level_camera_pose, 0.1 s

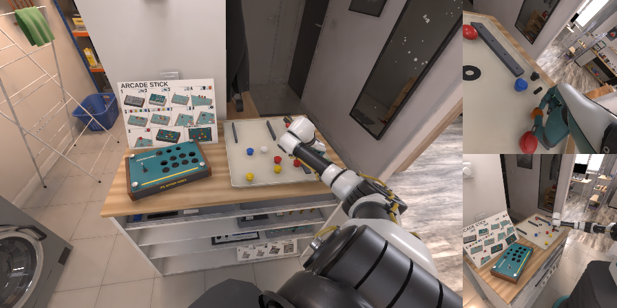R 342 580 594, 1 100 0, 92 -1 38, 5, tips 18 32 107, 18 60 108, 6 44 66, -10 40 59, -21 39 54. Base. Head -38 42. Camera 610, 1 69 73, 100 -1 0
R585645399501600500592499538005t500500500i500500500m500500500r500500500l500500500 B500500500 E500500

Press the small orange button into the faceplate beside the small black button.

R584636399501600500589499546000t500505497i500494498m500500498r500500499l500500499
